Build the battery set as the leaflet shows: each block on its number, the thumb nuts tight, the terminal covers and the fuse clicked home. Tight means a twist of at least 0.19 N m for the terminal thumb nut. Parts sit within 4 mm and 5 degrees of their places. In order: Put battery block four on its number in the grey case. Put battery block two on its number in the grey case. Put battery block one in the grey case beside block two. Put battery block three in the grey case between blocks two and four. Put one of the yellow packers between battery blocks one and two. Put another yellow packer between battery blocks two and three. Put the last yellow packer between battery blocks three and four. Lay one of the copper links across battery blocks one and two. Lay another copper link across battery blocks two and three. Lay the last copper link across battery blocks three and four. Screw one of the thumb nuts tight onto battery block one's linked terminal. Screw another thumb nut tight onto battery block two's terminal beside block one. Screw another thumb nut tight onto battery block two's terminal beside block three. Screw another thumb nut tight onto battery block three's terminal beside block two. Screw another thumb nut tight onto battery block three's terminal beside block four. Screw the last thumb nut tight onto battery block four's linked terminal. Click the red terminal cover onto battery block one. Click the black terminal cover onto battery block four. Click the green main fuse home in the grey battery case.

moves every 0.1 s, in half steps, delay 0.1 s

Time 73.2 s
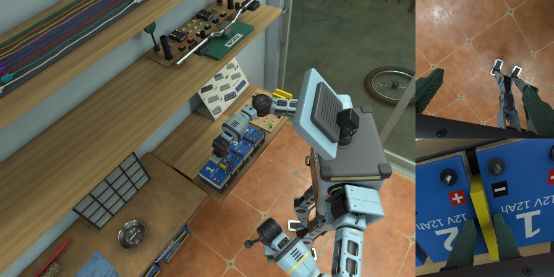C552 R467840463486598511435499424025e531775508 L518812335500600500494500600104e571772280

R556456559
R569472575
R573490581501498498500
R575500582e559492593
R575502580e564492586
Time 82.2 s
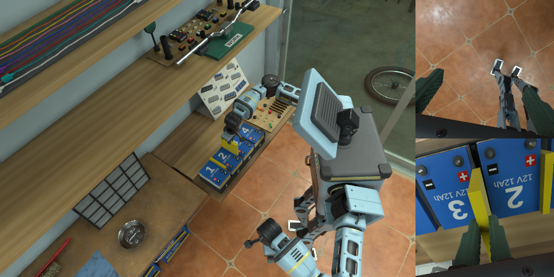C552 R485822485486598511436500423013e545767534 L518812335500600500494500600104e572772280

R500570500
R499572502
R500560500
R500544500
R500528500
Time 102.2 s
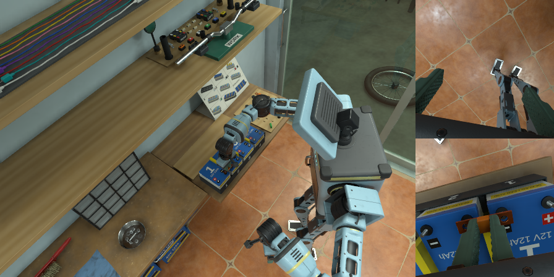C552 R479839452500600500433500426015e531777508 L518812335500600500494500600104e571772280

R500516500
hold
R500502500
hold
hold
R500502500500500500510
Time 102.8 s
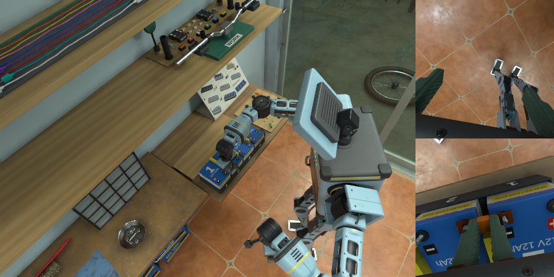C552 R479842452500600500433500426015e531779507 L518812335500600500494500600104e571772280

R500502500500500500505
hold
hold
R501488503
R503466508500502500500
R513456531500510500510e512470535
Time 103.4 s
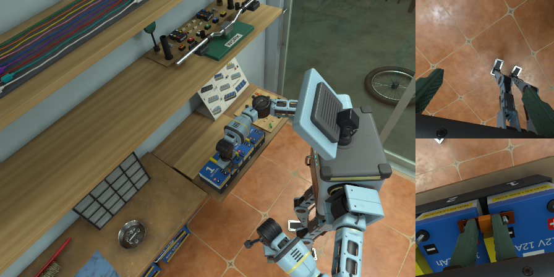C552 R479841452500600500433500426020e531779508 L518812335500600500494500600104e571772280

R529470566500522500500e526476569
R540486592500530500500e539488591
R544496600498534499500e548496595
R544500598498534499500e553498588
R544500598501534498500e557498583
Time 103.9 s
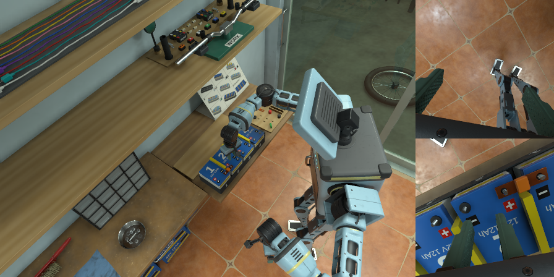C552 R487834470499600500419499441030e539774526 L518812335500600500494500600104e572772280

R543500597501532498500e560500576
R544502598501532498500e565502574
R544500600500534500500e571500570
R543502597500534500500e572502562
R543498597500532500500e574502556
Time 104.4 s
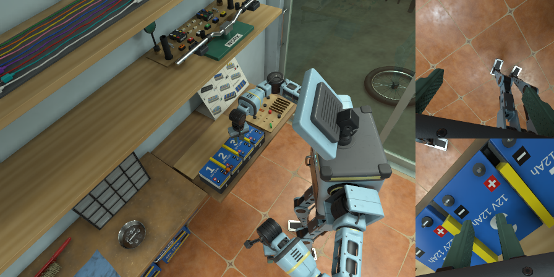C552 R499834497500600500405499470030e557774548 L518812335500600500494500600104e571772280

R543500597501532498500e577502551
R543502595501532498500e577504544
R543498597500534500500e579502539
R543500597500532500500
R542500599500534500500
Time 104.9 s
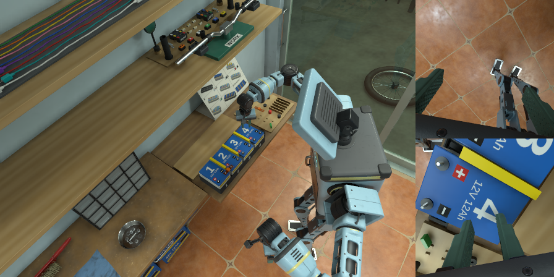C552 R511834524500600500400500501030e578775561 L518812335500600500494500600104e571772280

R542502599500534500500
R542502599500532500500
R543508597501532498500
R543516595501532498500
R541526595500532500500
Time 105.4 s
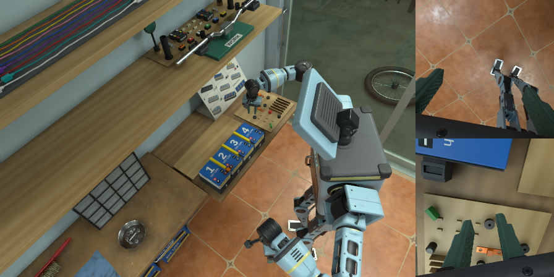C552 R523835551500600500405500532030e598777567 L518812335500600500494500600104e571772280

R539536591500532500500
R536548586500530500500
R534560581500526500500
R530560568500522500500
R520548547502516501500
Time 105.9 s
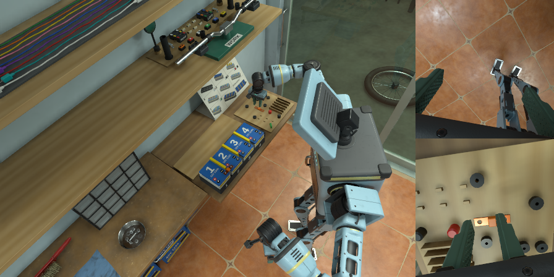C552 R533844573500600499417500556030e610779568 L518812335500600500494500600104e571772280

R512532529502510501500
R506514511
hold
hold
hold
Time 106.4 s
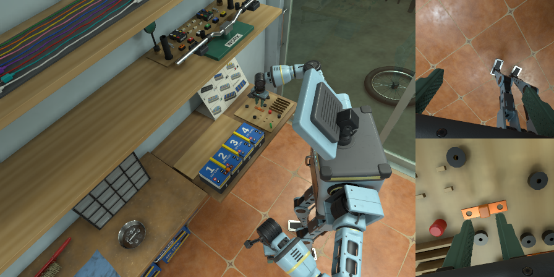C552 R538854582500600500423500564030e611779568 L518812335500600500494500600104e571772280

R498516499
R498532499
R500542500
R500542500
R500532500
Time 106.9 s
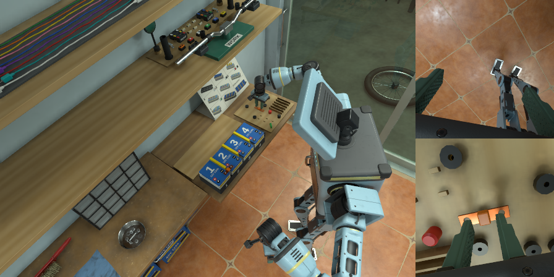C552 R537860582500600500423500564030e609780568 L518812335500600500494500600104e571772280

R500520500
R500510500
hold
hold
hold
R500504500500502500470
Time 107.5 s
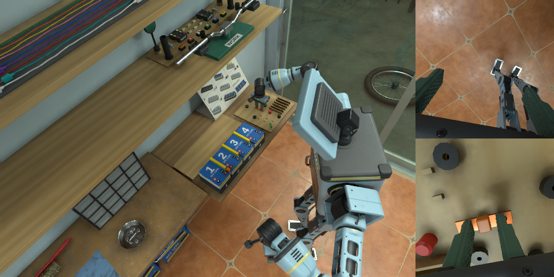C552 R537864582500600500423500564030e608781568 L518812335500600500494500600104e571772280

hold
R500504500500500500500
hold
R500500500
R500480500
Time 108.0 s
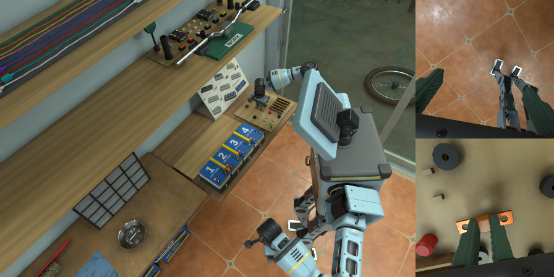C552 R537864582500600500424500564015e608781568 L518812335500600500494500600104e571772280

R500456500
R500444500
R501450498
R500470500
hold
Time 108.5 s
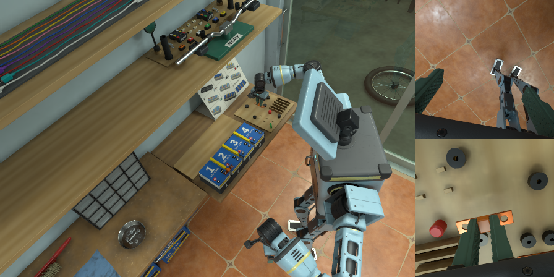C552 R537853582500600500424499564015e611780568 L518812335500600500494500600104e571772280

R500500500
hold
R499498497500498500500
R494482483500492500500
R487464462500484500500
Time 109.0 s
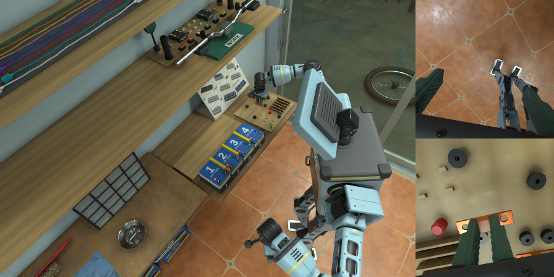C552 R537852582500600500423500564015e611779568 L518812335500600500494500600104e571772280

R479450440500476500500
R473442422500468500500
R469448412501464498500
R465458406499460497500
R464474401498458499500
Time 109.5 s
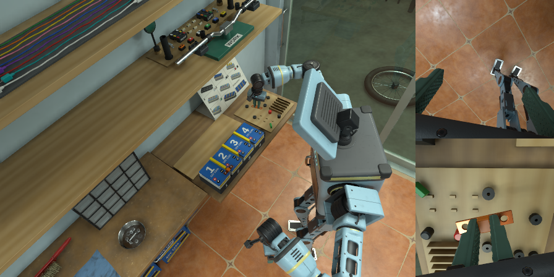C552 R530839562500600501408500540015e608778568 L518812335500600500494500600104e571772280

R463484399500458500500
R464494397500458500500
R463498399500458500500e434496486
R463500399500458500500e430496482
R462498398499458502500e425498478
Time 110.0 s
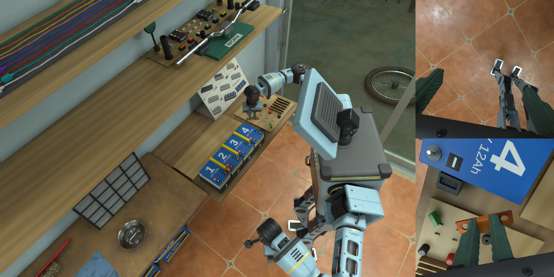C552 R520835535500600501400500501015e592779566 L518812335499600500494500600104e571772280

R463504399498458499500e423502473
R463500399498458499500
R463498399500458500500
R464502397500458500500
R463500399499458502500
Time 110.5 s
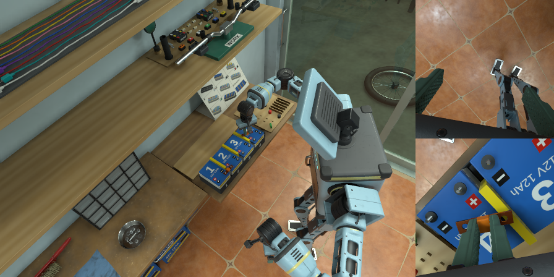C552 R509836506500600500408501461015e570779557 L518812335500600500494500600104e571772280

R463498399499458502500e424496443
R463498399500458500500e425494435
R464498403500460500500e431498431
R470500419500466500500e446500441
R480502442500476500500
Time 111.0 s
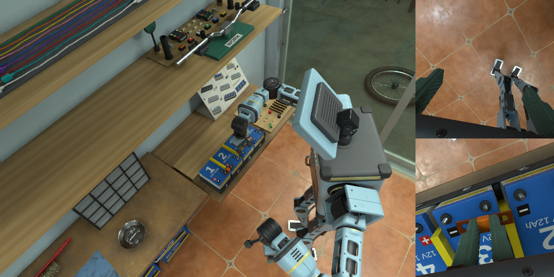C552 R499835479500600500430500429015e549779540 L518812335499600500494500600104e571772280

R490500472499488502500
hold
hold
hold
hold
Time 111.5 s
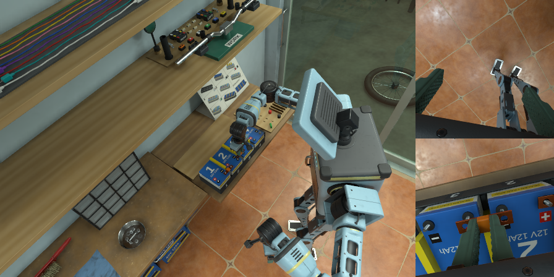C552 R497835474500600500436500423015e544779534 L518812335500600500494500600104e571772280

hold
R500510500
R500518500
R500522500
R500520500
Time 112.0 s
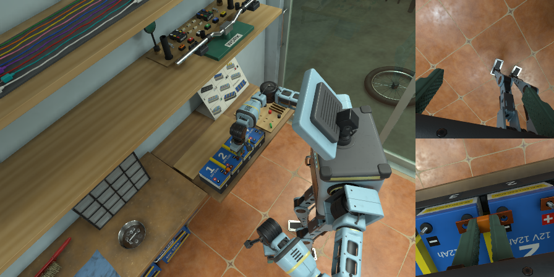C552 R497838474500600500436500423015e544780534 L518812335500600500494500600104e571772280

R500518500
R500514500500502500500
R500508500
hold
R500502500
hold
R500502500500500500510
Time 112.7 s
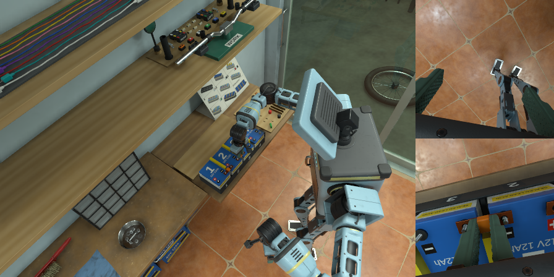C552 R497842474500600500435500424015e544782534 L518812335500600500494500600104e571772280

R500502500500500500505
hold
R500502500
R500498500
R500480504500498500500
R503460514500494500510
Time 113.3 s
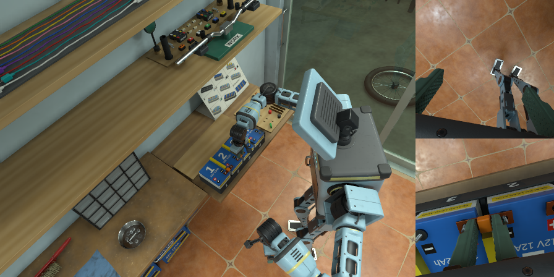C552 R497842474500600500435500424020e544782534 L518812335500600500494500600104e571772280

R515460547500486500500
R526476580500476500500e551484560
R530490596500470500500e564490567
R530498601500468500500e571496563
R530502601500468500500e574500558
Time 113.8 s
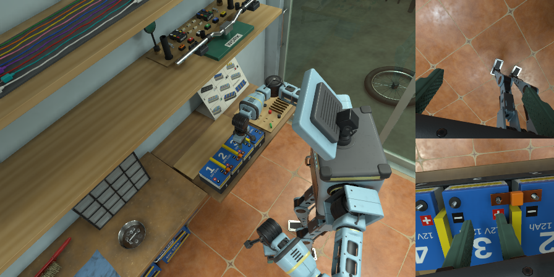C552 R501834486499600500446500416030e554778545 L518812335500600500494500600104e571772280

R529500598500468500500e573498553
R531502599501470498500e572500546
R531500599500470500500e572500540
R529498598500468500500e572498536
R531502599501468498500e570500530
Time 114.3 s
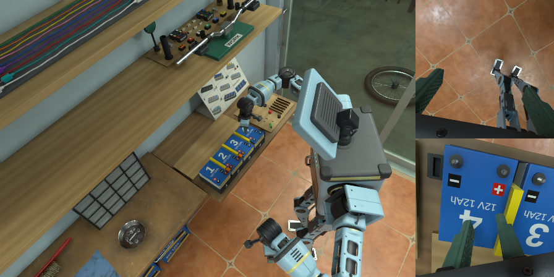C552 R510834516499600500476499403030e574778560 L518812335499600500494500600104e572772280

R528500600500468500500e567500525
R529498598500468500500e565498520
R531502599500468500500
R529500598502470501500
R528500600502470501500
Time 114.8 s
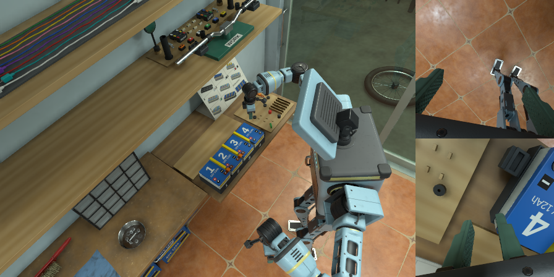C552 R519834544500600499506499400030e593778566 L518812335499600500494500600104e571772280

R528500600500468500500
R529500598500468500500
R531502599502468501500
R530502601502468501500
R528504600502468501500
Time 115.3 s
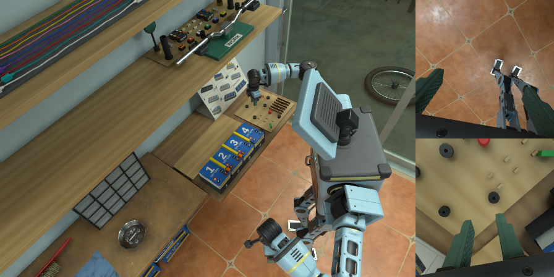C552 R528834571500600499535500406030e605778568 L518812335500600500494500600104e571772280

R527512597502470501500
R528522596502470501500
R527532593502470501500
R528544591502470501500
R524554585502472501500
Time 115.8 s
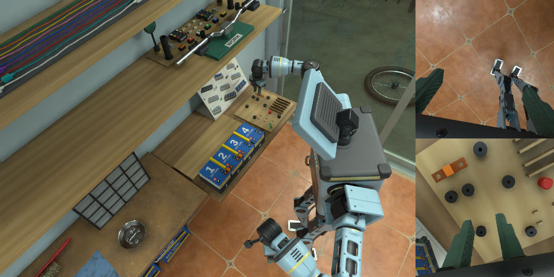C552 R536839598500600500560500420030e607779568 L518812335500600500494500600104e571772280

R519560575500476500500
R515554558502482501500
R510542539502488501500e474506496
R505522519502494501500
hold
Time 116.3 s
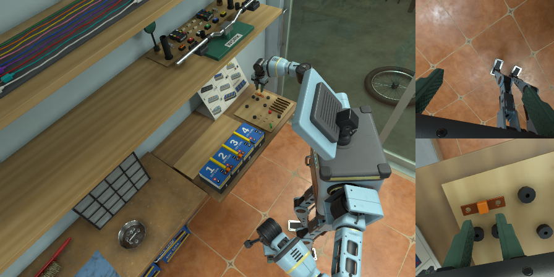C552 R542853616500600499575500434030e599782567 L518812335500600500494500600104e571772280

hold
hold
R499516497
R499534497
R501542498
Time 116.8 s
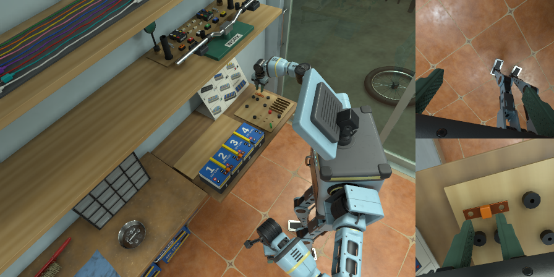C552 R542854617499600500575501434030e599782567 L518812335500600500494500600104e571772280

R501542498
R501534498
R500522500
hold
hold
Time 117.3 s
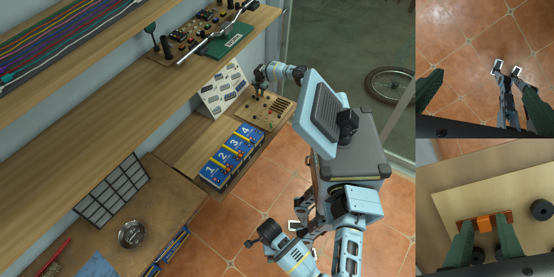C552 R542864616500600500575500434030e596785566 L518812335500600500494500600104e571772280

hold
hold
R500506500500500500470
hold
hold
hold
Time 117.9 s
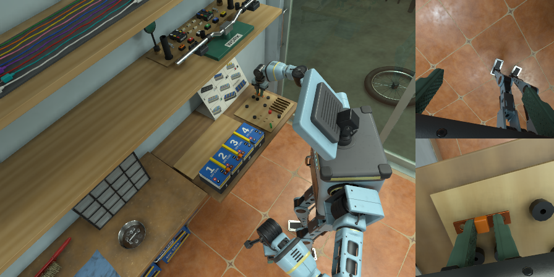C552 R542864616500600500575500434015e596785566 L518812335500600500494500600104e571772280

hold
hold
R499492502
R499470502
R500448500
R501442498
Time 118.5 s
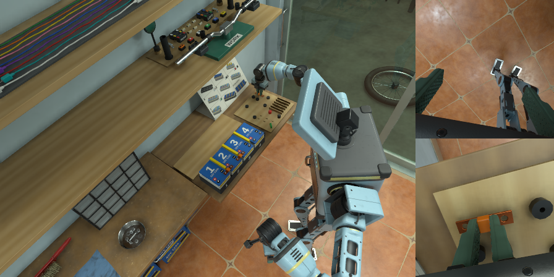C552 R542861616500600500575500434015e597784567 L518812335500600500494500600104e571772280

R503458499
R500482500
hold
hold
hold
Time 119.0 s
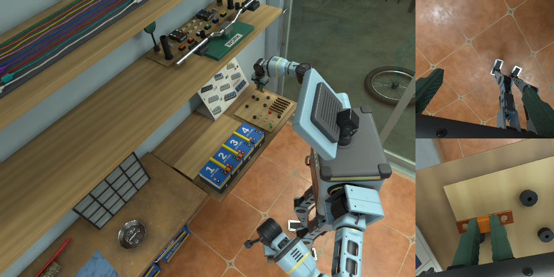C552 R542852616500600500575500434015e599782567 L518812335500600500494500600104e571772280

R497484481500506500500
R492464462500514500500
R488448439498522499500
R486444423498528499500
R484450412499534497500
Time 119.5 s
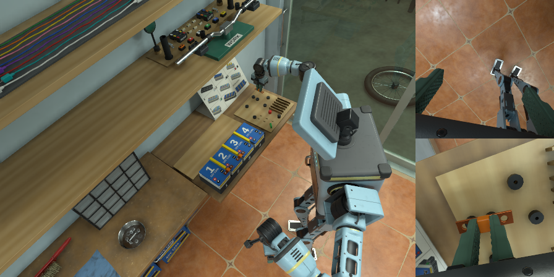C552 R540846608500600500568500427015e605780568 L518812335500600500494500600104e571772280

R482460406499536497500
R478472400498536499500
R479482399498538499500
R479492397498538499500
R479498397498538499500
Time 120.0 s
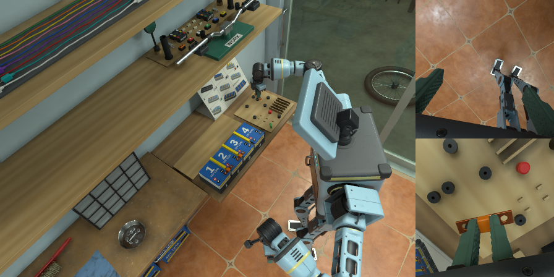C552 R535836583500600501540501408015e610778568 L518812335500600500494500600104e571772280

R478500394498540499500
R477500396498540499500
R477502396498540499500
R479500397498538499500e458496496
R479500397500538500500
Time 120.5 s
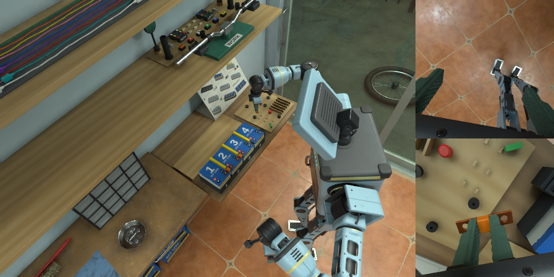C552 R528836554500600500505500400015e604779568 L518812335500600500494500600104e571772280

R477498396500540500500
R479502397498540499500
R479500397498540499500
R479500399500540500500e428498480
R479500399500538500500e424496474
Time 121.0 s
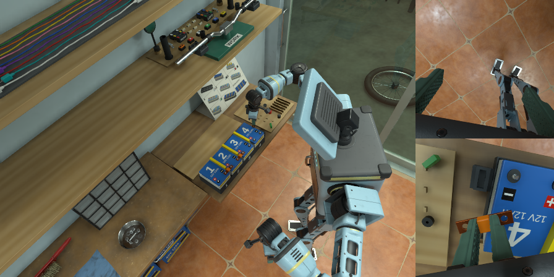C552 R522836526500600500468500405015e588779565 L518812335500600500494500600104e571772280

R479498399500538500500e422498468
R480498401500538500500
R483500420500532500500
R487500443498522499500
R494500472498512499500
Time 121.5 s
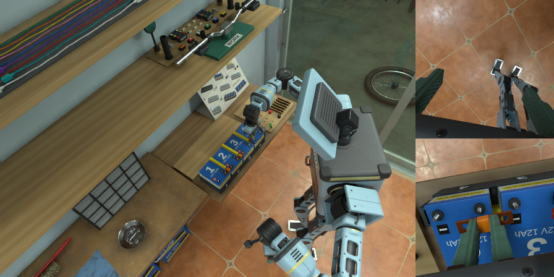C552 R517836501500600501440500420015e568779556 L518812335500600500494500600104e571772280

hold
hold
hold
R500510500
R499518502
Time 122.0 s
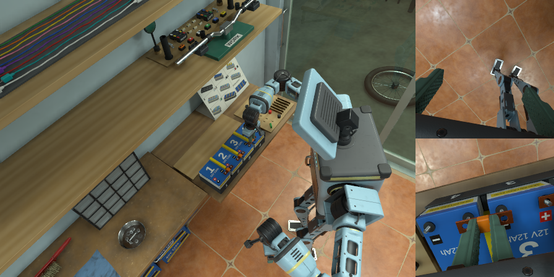C552 R516836496500600500434500425015e565779554 L518812335500600500494500600104e571772280

R499520502
R500518500
R500518500
R500516500
R500510500
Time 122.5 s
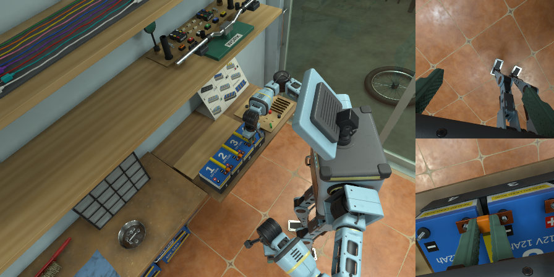C552 R516841496500600500434500425015e565781554 L518812335500600500494500600104e571772280

hold
hold
R500504500500500500510
R500504500500500500505
hold
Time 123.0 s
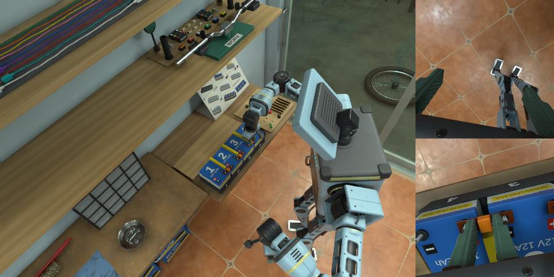C552 R516842496500600500434500425024e565781554 L518812335500600500494500600104e571772280

hold
R501490503500496500500
R501466507500490500500
R503456525500468500516
R509470551500438500500e540482523
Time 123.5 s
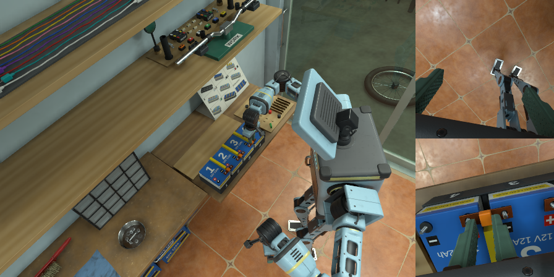C552 R516837497500600500440500420020e566780555 L518812335500600500494500600104e571772280

R512486567500418500500e551488527
R512496572500410500500e553494528
R512502572500408500500e552500526
R511500569500410500500e553500524
R511496569500410500500
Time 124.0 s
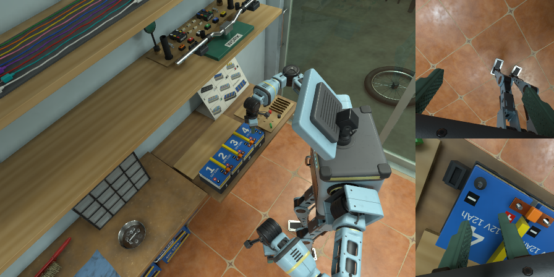C552 R519834516500600500513500401036e579778562 L518812335500600500494500600104e571772280

R513500570500410500500
R513502570500410500500
R510502571500410500500
R510506571502410501500
R511514569501410503500
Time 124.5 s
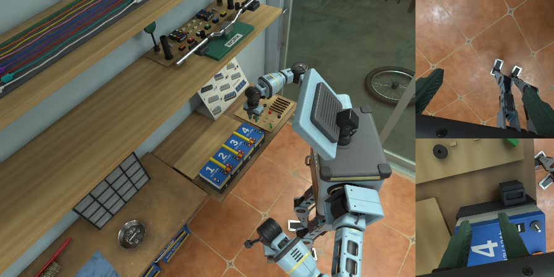C552 R522834535500600500583500444036e592778566 L518812335500600500494500600104e571772280

R511524569500410500500
R510534571500410500500
R511546569500410500500
R511554569501412503500
R509554562501422503500
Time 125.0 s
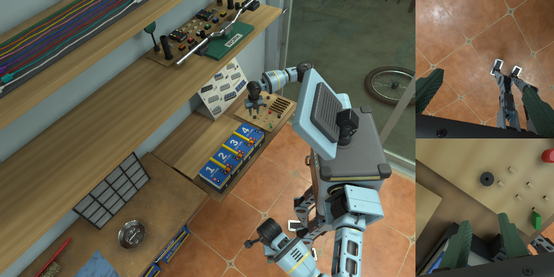C552 R526843554501600500597499525036e600780567 L518812335500600500494500600104e571772280

R508546549501436503500
R505532530500458500500
R502514512
R499502502502496501500
hold
